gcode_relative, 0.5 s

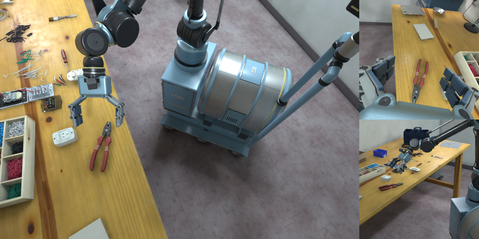R 363 670 159, -29 70 -65, 92 39 0, 120. Camera 54 829 762, 11 -42 -90, -93 -37 6

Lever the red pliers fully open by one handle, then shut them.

M2
